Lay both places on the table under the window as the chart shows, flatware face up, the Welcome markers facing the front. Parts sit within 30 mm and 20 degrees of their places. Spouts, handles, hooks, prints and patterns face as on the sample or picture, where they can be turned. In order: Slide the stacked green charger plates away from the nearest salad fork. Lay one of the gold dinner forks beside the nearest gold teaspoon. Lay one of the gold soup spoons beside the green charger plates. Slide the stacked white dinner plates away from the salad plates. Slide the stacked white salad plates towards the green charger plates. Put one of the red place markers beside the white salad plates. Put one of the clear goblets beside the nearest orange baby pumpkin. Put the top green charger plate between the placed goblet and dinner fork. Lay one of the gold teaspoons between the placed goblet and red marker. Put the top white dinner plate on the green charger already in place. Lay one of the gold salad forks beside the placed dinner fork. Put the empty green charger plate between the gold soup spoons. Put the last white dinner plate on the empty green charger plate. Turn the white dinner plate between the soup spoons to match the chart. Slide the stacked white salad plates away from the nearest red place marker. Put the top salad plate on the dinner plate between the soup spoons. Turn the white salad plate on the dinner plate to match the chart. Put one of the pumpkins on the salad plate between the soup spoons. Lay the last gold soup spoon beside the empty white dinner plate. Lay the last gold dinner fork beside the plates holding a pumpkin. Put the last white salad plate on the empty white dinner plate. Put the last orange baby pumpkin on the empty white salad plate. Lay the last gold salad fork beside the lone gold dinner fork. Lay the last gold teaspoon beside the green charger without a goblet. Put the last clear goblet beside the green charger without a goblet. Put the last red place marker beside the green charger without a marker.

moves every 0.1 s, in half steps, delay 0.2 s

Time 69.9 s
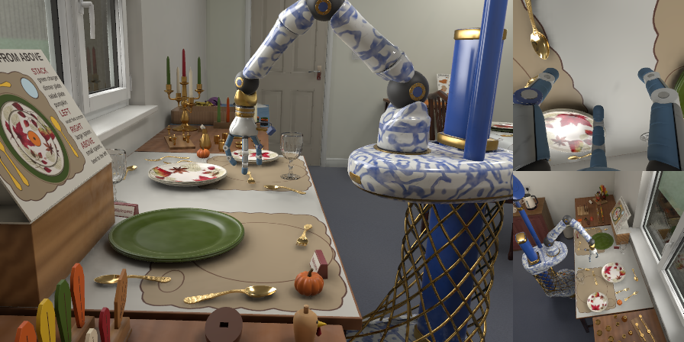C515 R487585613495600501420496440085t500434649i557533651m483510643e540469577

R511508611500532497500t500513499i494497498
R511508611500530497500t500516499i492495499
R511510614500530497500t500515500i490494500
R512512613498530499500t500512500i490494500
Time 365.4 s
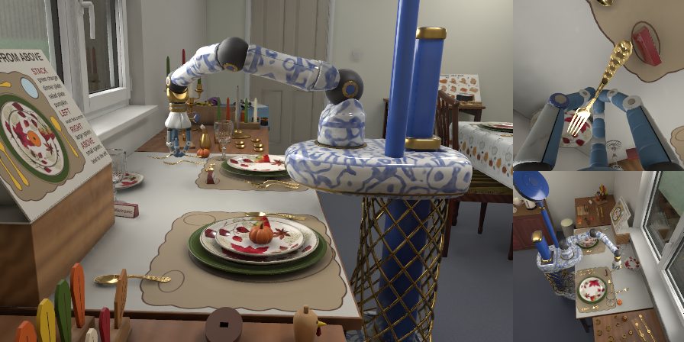C515 R430587649498600501538502408003t500487647i506505646m494504646e482500590

R543486396500506497500
R542488397500506497500
R542488397498506499500
R543488396498506499500e556472419
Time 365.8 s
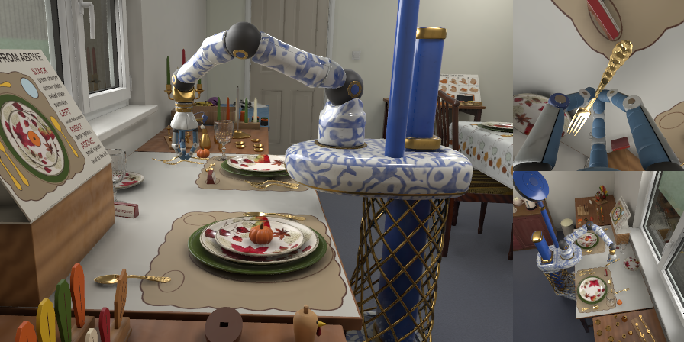C515 R439585628498600501534501406003t500487647i506505646m494504646e491492572

R543488396500506497500e559478422
R543488396500506497500e564480425
R543490396498508499500
R544492398500508500500
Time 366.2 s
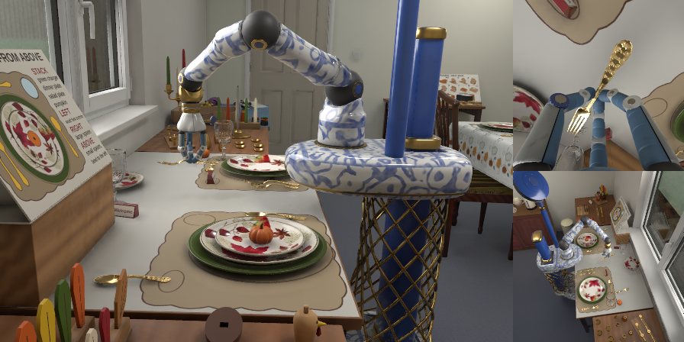C515 R448583606498600500530501405003t500487647i506505646m494504646e503486555

R542492397501506498500
R542492397500506497500
R544492398498506499500
R545494397498506499500
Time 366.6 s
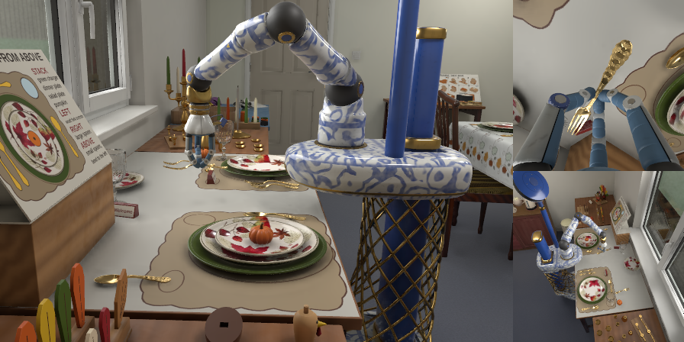C515 R457581584498600501525501403003t500487647i506505646m494504646e518483543

R543496396498506499500e575500458
R542496397498506499500
R544496398498506499500
R544498398498506499500
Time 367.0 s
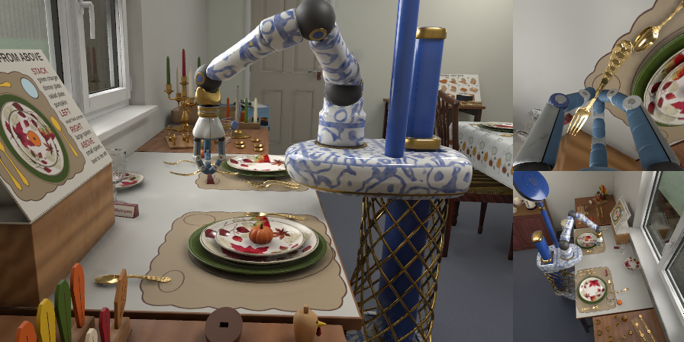C515 R467580562499600500521500402003t500487647i506505646m494504646e534482534

R542498397500506500500
R542500397500506500500
R544500398498506499500e561516480
R542502397498506499500
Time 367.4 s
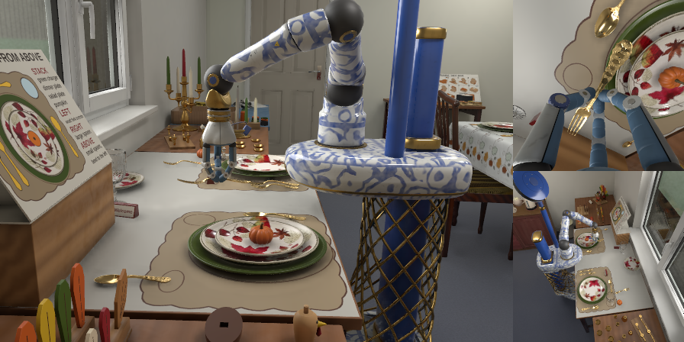C515 R476580541499600500516500401003t500487647i506505646m494504646e549483529

R542502397498506499500
R545504397498506499500
R544506398498506499500
R542508397499506502500
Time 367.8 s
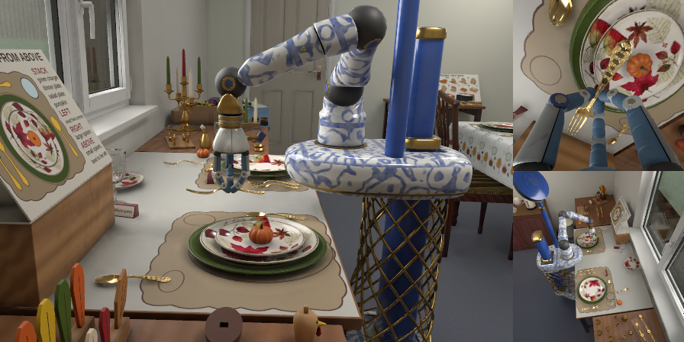C515 R485580519499600500512500401003t500487647i506505646m494504646e560487526

R542508397499506502500
R544510398498506499500
R544512398498506499500e518536486
R543514400498506499500e518542486
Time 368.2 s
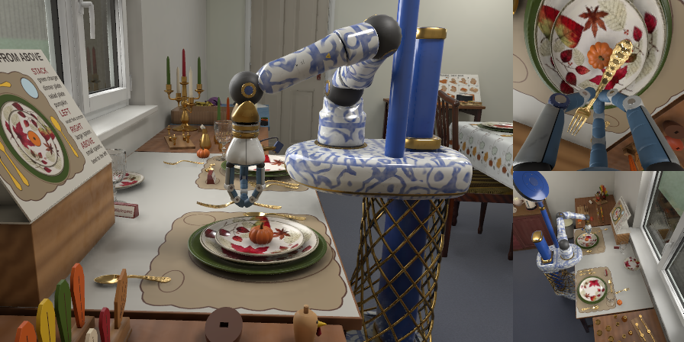C515 R494582497499600500507500400003t500487647i506505646m494504646e567493523

R543516400497506500500
R541520399497506500500
R540528400
R538538406498504499500
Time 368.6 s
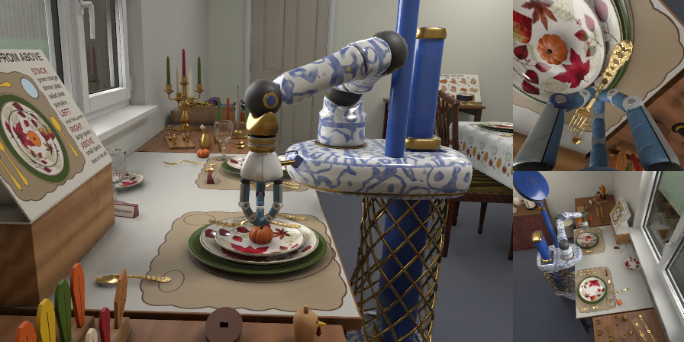C515 R504586476499600499503499400003t500487647i506505646m494504646e569502520

R529558425498506499500
R521576446
R509578470
R503566490
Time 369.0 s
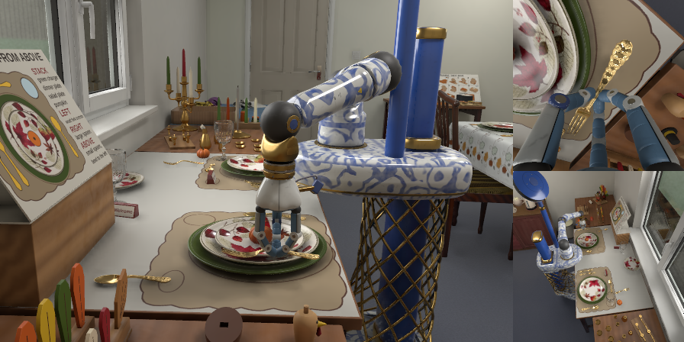C515 R511597460500600500500500400003t500487647i506505646m494504646e565514517

R498546499
R497528500497500500500
R497514500
hold
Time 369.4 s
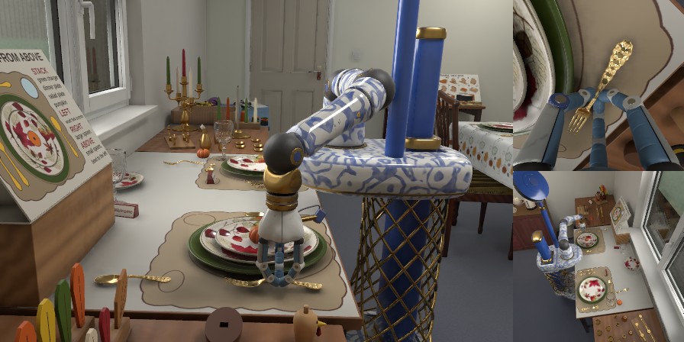C515 R511607458500600499500499400003t500487647i506505646m494504646e563521517

hold
hold
Rt500508496i494495496m507495496
R500498497t500502497i501499498m499499498
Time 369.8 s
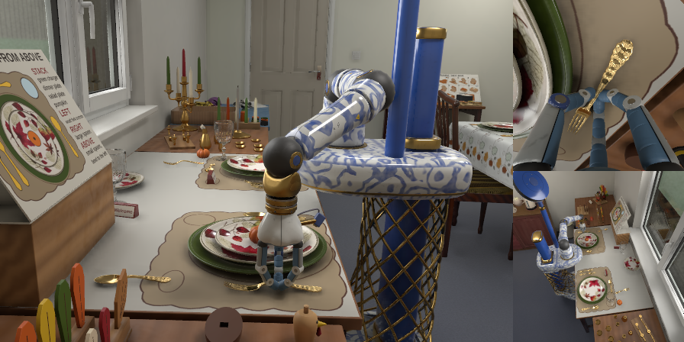C515 R511608458500600498500498400003t500487647i506505646m494504646e563521517

Rt500495499i509504500m491504500
R500496500t500493500i511505501m489506501
R502482501t500494500i512505501m489506501
R500462500i506503501m494503501
R500442500t500499500
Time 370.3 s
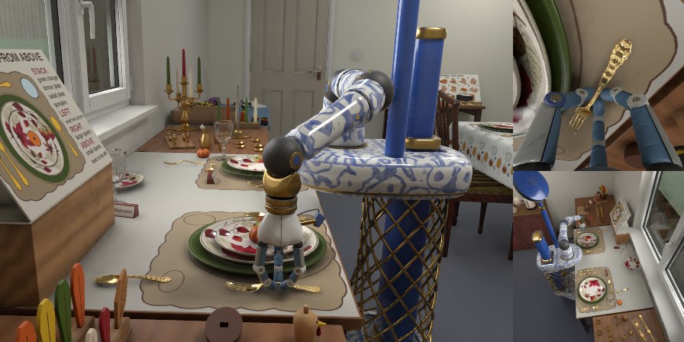C515 R511608458500600498500498400019t500481647i514508646m486509646e563520517

R500430500
R499436502
R499450502
R500472500
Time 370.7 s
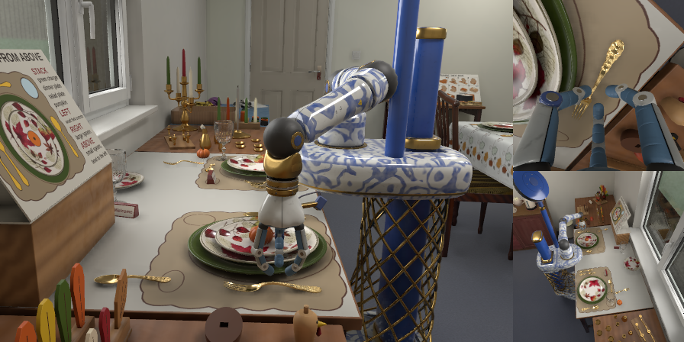C515 R511596458500600498500498400026t500479647i518510647m482510646e565513518

Rm501500500
hold
hold
R489496519504496501500t500497500i502501500m497501500
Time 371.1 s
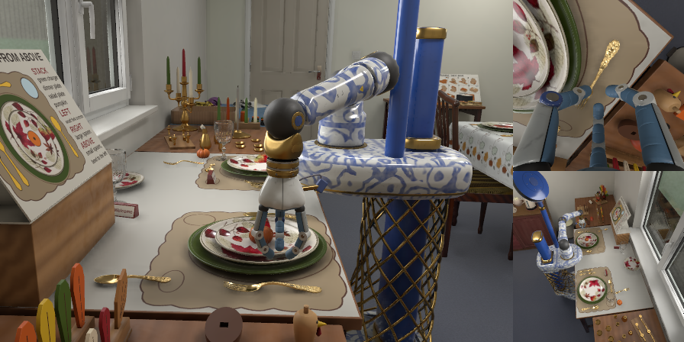C515 R511591458500600498500498400026t500479647i518510647m482510647e565511518

R475492538508492499500t500492500i507504500m492504500
R460488562513488499500t500487500i512507500m488507500
R448486579516484502500t500484500i515509500m485509500
R443486589520480502500t500484500i515509500m485509500
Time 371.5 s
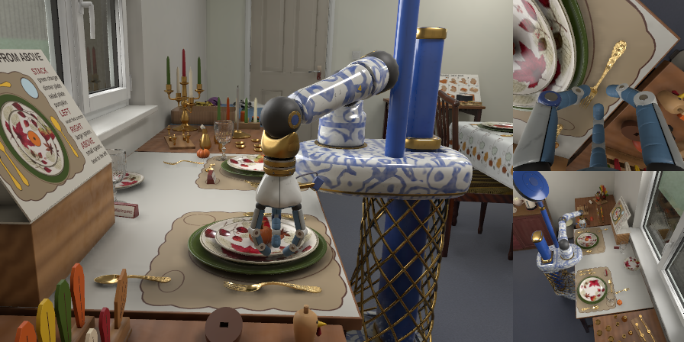C515 R506589465500600503505503400040t500471647i524514647m476514646e564509518

R441488593520480502500
R439490594520480502500
R439490594521480505500
R439490594523480506500
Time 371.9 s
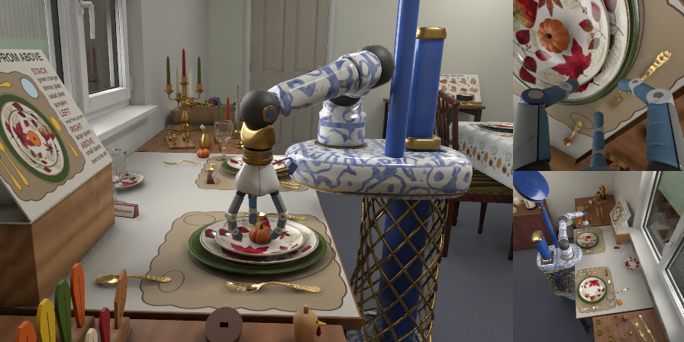C515 R496587482497599515517515403071t500456647i537522647m462522647e561506519

R441492593523480506500
R439494594521480505500
R438496596520478507500e494510498
R439496594520478510500
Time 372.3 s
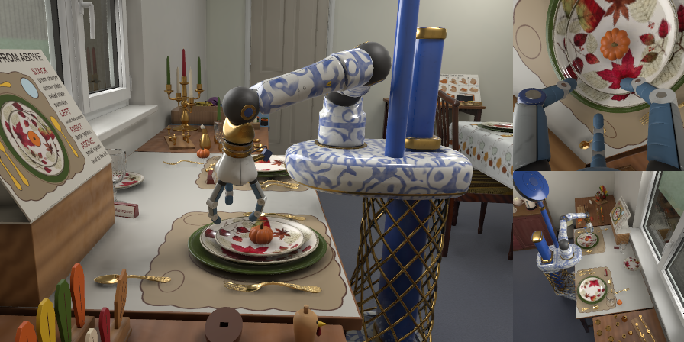C515 R483586502490596528530529409074t500456647i539523647m461522646e559506519

R442498594520480510500
R441500596520480510500
R438502596519480511500
R439502594519480511500
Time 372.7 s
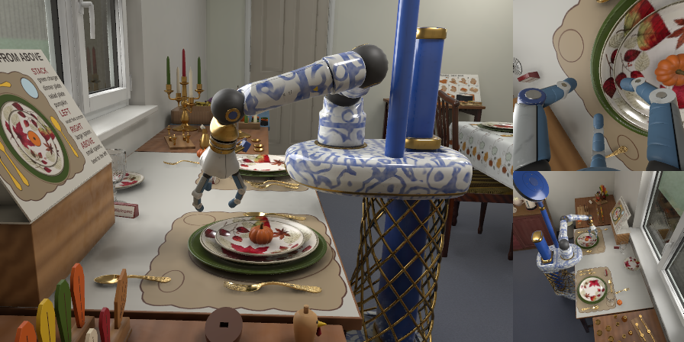C515 R470585521480590538540543419074t500456647i539523647m461522646e557508519

R439502594518478513500
R441504596518478513500
R440506597518480513500
R441508596517480514500
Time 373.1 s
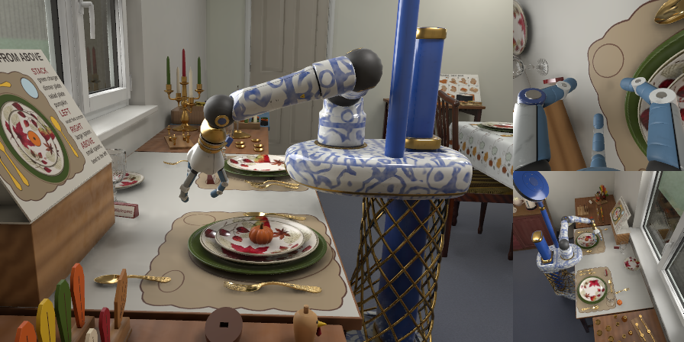C515 R456586544466582546548557434074t500456647i539523647m461523646e554510518

R441510596516478516500
R441510596516478516500
R441512596516480516500
R441514596514480515500
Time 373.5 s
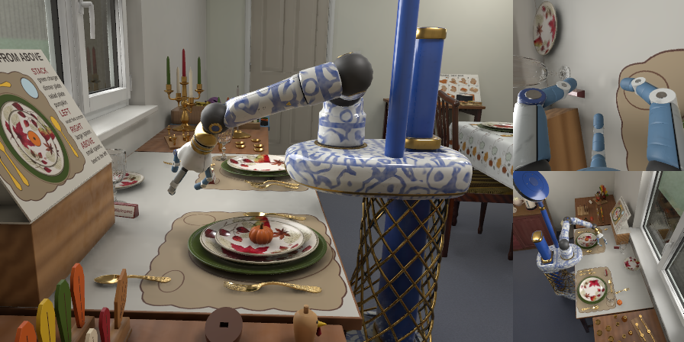C515 R444587561453574548551567446074t500456647i539523647m461523646e547512519

R441514596513478517500
R440516597513478517500
R440516597512480518500e387450561
R441518596512480518500e375458580
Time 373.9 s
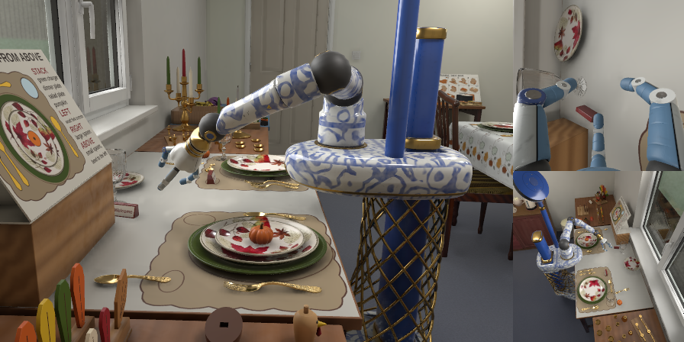C515 R430590583437562547549578462074t500455647i539523647m461523646e531508525

R441520593510478520500e381472587
R441520593509478519500e391498586
R442520591507478517500
R444522588507480517500
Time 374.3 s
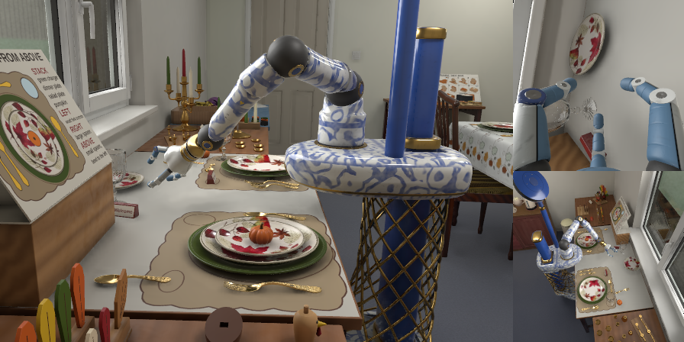C515 R419593600425551543544586474074t500455647i539523647m461523646e507503541

R451522581506482516500
R462518564505484514500
R470512548502488511500e465538541
R484508526e482526522
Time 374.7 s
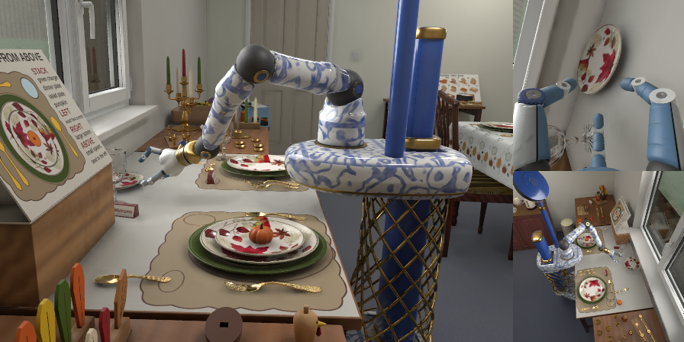C515 R407597617415540535537592484074t500455647i539523647m461523646e493511556

R496504509500498503500e493508510
Re498502503
hold
hold
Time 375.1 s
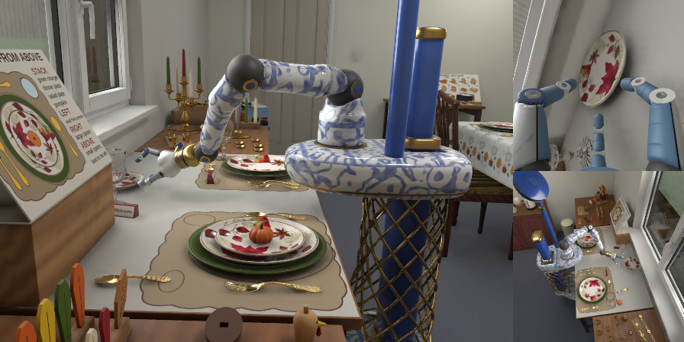C515 R405598622413536532534593487074t500455647i539523647m461523646e490514559

Rt500510500
Rt500511503
Rt500512502
Rt500513501
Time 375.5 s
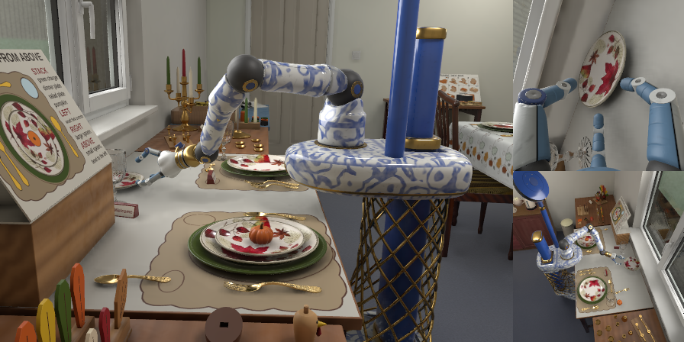C515 R405598622413536532533593487070t500461647i539523647m461523646e490514559

Rt500516498
Rt500516498
Rt500511498
hold
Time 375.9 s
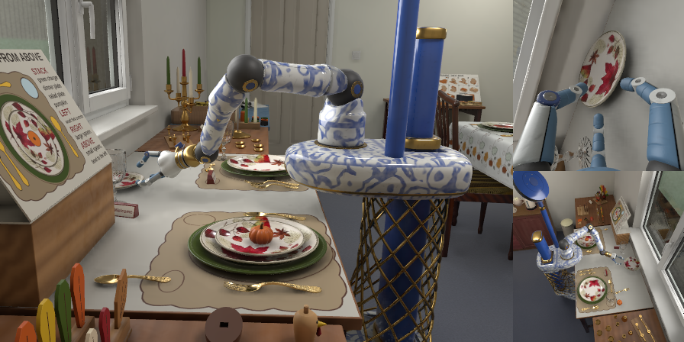C515 R405598622413536532533593487059t500478648i539523647m461523646e490514559

hold
hold
R488512503
R475524507
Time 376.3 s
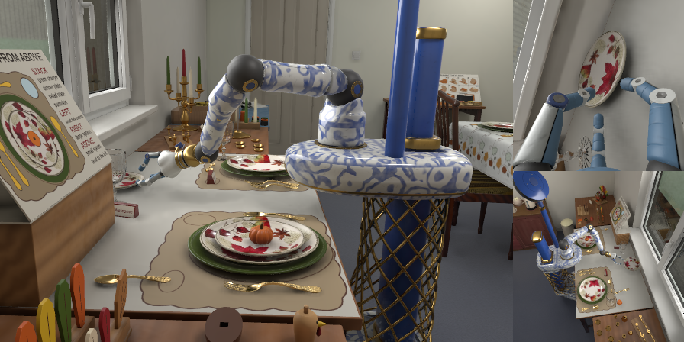C515 R405598622413536532533593487053t500486647i539523647m461523646e490514559

R470530511
R470524511
R470516511500498500500
R470508511
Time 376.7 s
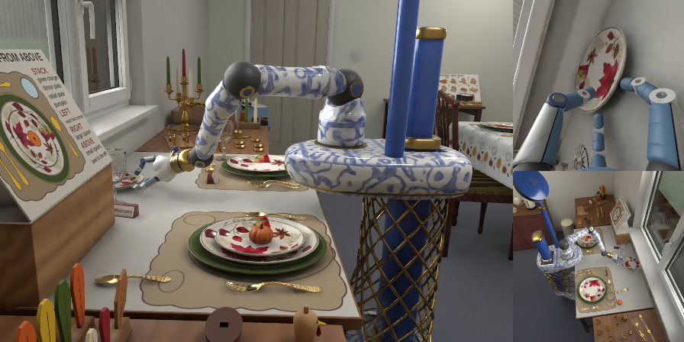C515 R399603624413536532533593487053t500486647i539523647m461523646e488520562

R473498510
R476490510e495502511
R476486510e497498508
R479486509500500500500i499498500
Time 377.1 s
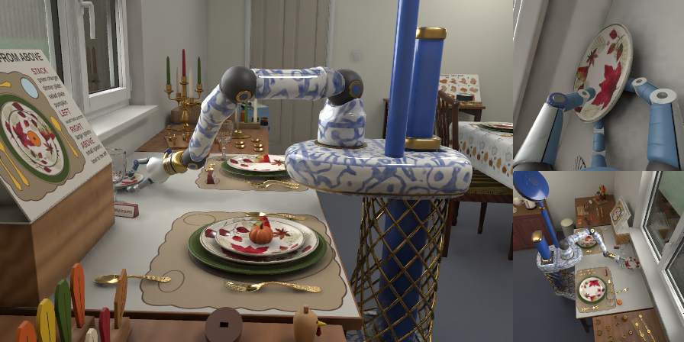C515 R393603626412536532534593487055t500486647i539524647m461524646e486522565

R486490505
hold
hold
hold
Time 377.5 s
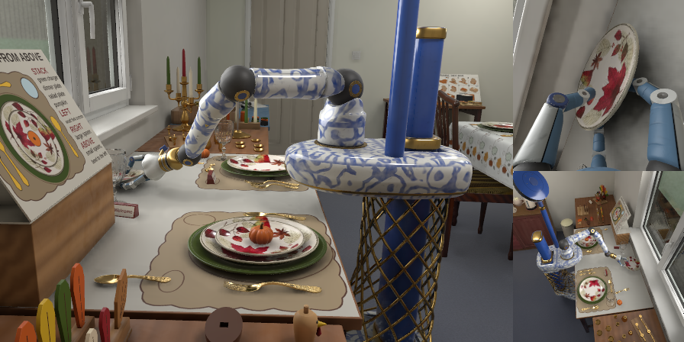C515 R390602627412536532534593487055t500486647i539525647m461524646e485521567

Rt500521490
Rt500525483
Rt500524482
Rt500517485
Rt500515487
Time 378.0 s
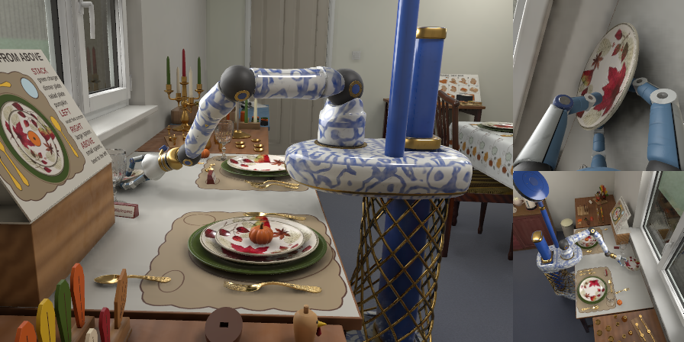C515 R390602627412536532534593487051t500507634i539524647m461524646e485521567

Rt500516480
Rt500516483
Rt500512487i499492500m500493500
hold
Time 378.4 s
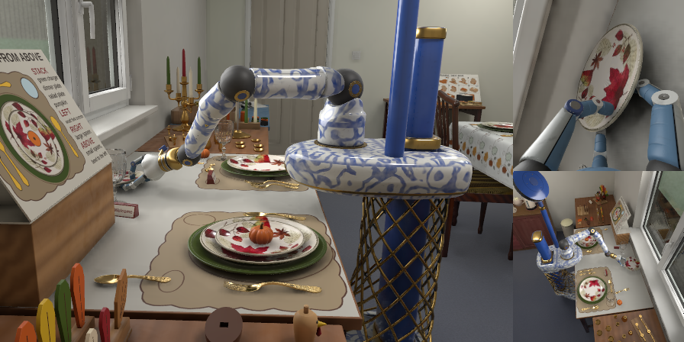C515 R390602627413537532534593487063t500518626i540531646m460530646e485521567

hold
R503488500502500504500
R506480499503500507500
R507478497503500510500
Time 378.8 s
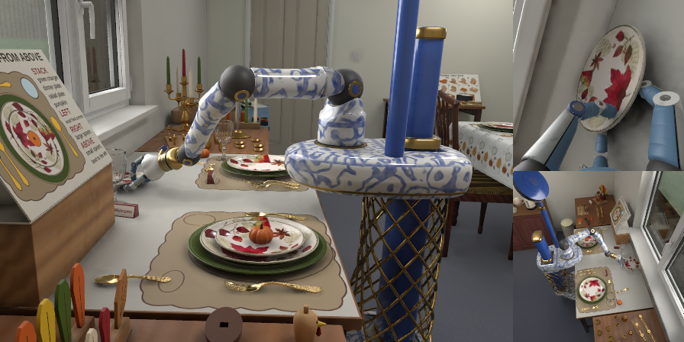C515 R390601627412536532534593487067t500520626i540533646m460532646e485521567

R510480497505500514500
R511478495506500516500
R514474495507500517500
R516470494508500520500
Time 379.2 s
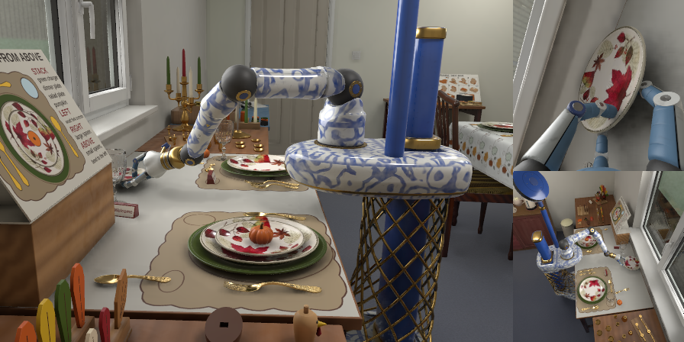C515 R392597626410529533527596489068t500521626i540534646m460533646e487521564

R523468492509500521500
R538464485508500520500e522516459
R551460480506502516500
R561458477505502511500
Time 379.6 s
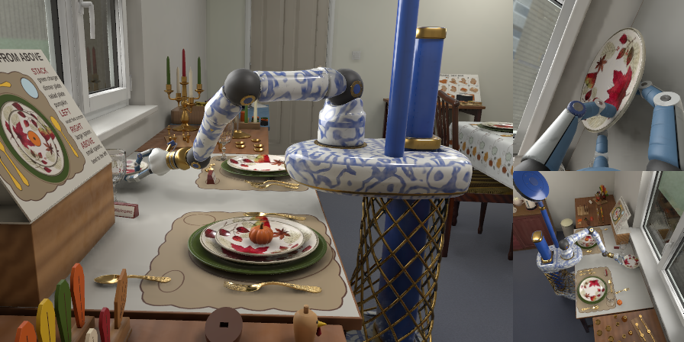C515 R397591624407516534515599494067t500520626i540534646m460533646e490523558

R562460478504500508500
R553464481
R541472485
R523486492
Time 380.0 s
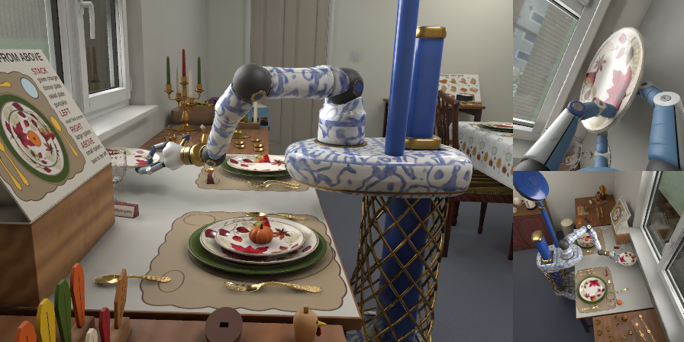C515 R409583620407511534510599496067t500521626i540534646m460533646e496518549

hold
R500498500
hold
hold
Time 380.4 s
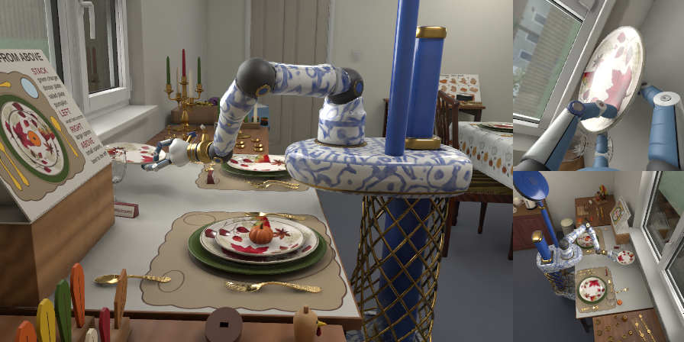C515 R412581619407511534510599496068t500521625i540534646m460533646e497516548

hold
R511494508502508501500
R524488518500516500500
R542482528498526499500
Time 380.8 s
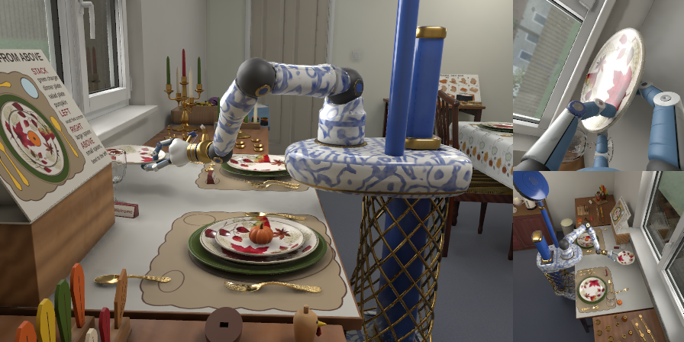C515 R414581620408511537510599496067t500520626i540534646m459533646e498516548

R551478535497532498500
R555476540498536496500
R557476541498538496500
R557476541498538496500e524472483
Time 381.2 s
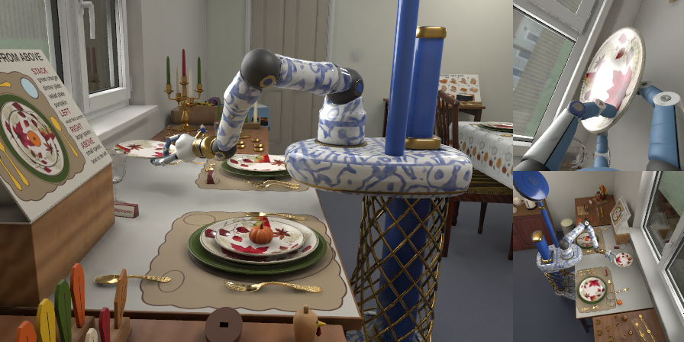C515 R424577628419515557512599491068t500521626i540534646m459533646e501508545

R558476542495540496500e523476485
R557478544495540496500
R559480545495540496500
R558482542495538496500
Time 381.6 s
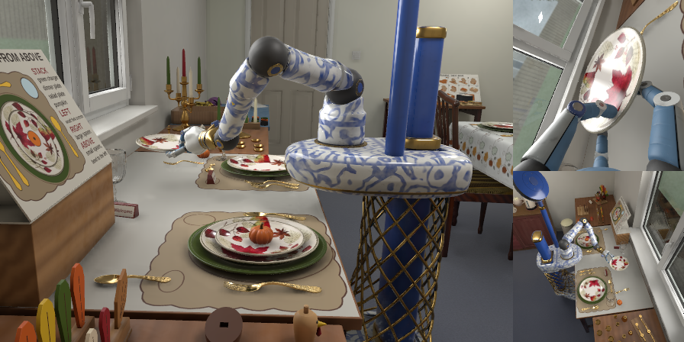C515 R435573636435520573512598484068t500521625i540534646m459533646e505502543

R558480542497538498500
R557482544497540498500
R559484545494540498500
R557486544494540498500
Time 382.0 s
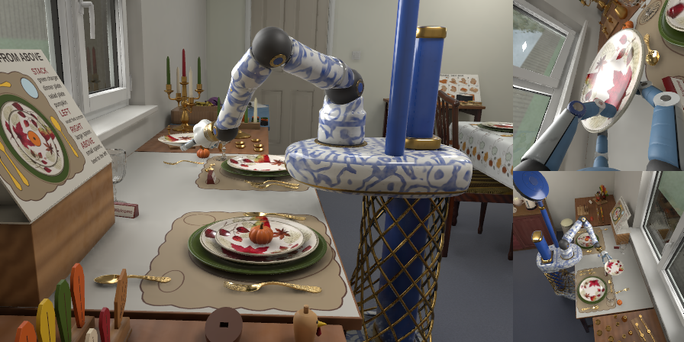C515 R448570645458525587510597477067t500520626i540534646m459533646e506496545

R556486545496538499500
R556488545496538499500
R558490547496540499500
R559492545494540498500
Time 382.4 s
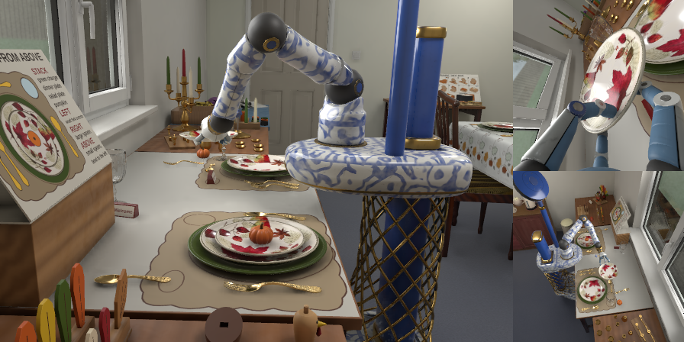C515 R460568655483531594504595470068t500521626i540534646m459533646e503487554

R558494547494540498500
R556496545494538501500
R556498545494538501500
R557500544494538501500
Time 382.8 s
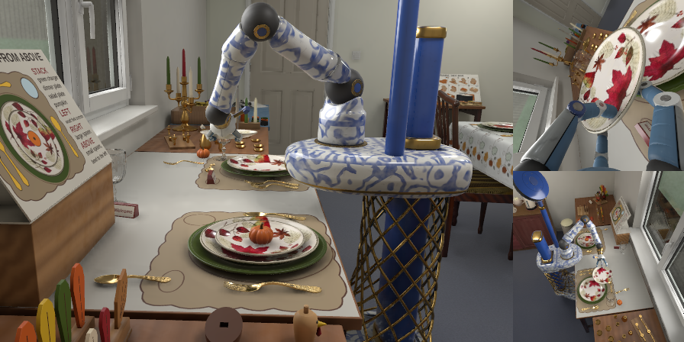C515 R474568665512537592494593464068t500521625i540534646m459533646e498481567

R558504547494538501500
R556510545496538502500
R554518544496536502500
R544540534496530502500
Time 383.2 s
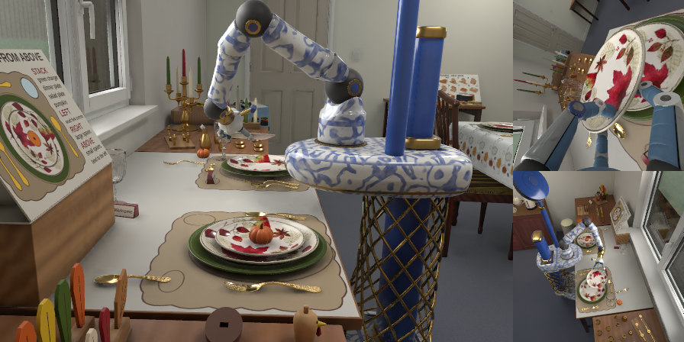C515 R487570675536541584483591463067t500520626i540534646m459533646e494480580

R531562525496520502500
R517572514496510502500
R506572505496504502500
R503566500495500504500
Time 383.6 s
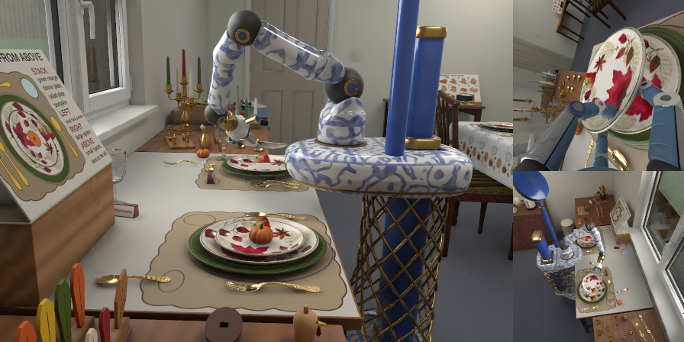C515 R493583679546545577477589462068t500521626i540534646m459533646e487488589

R501560498494500505500
R500548500491500506500
R500538500492500504500
R498526499495500504500
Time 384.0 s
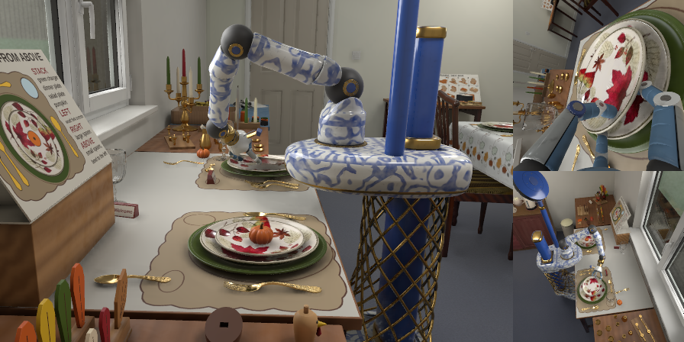C515 R493595679544551574473586457068t500521625i540534646m459533646e484495592

R500518500
R500510500
Rt500496500
Rt500490505
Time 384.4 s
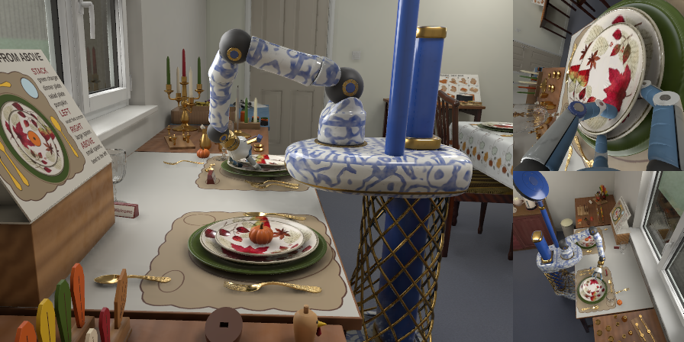C515 R493598680544552573472585455066t500521626i540531647m459532646e483497594

Rt500490505
R500500500t500494502i499496500m501496500
R500504500t500503498i499502500m500502500
R500508500t500506496i501504500m499504500
